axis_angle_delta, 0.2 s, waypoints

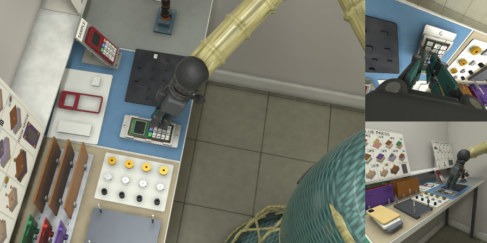R 608 96 852, 13 34 -93, -58 79 21, 13. Base. Camera 158 548 2245, 26 -32 -91, -70 -71 5

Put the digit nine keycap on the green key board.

position: 0.1 0.0 -0.2; gripper: 0.7
base: 0.0 0.0 0.0
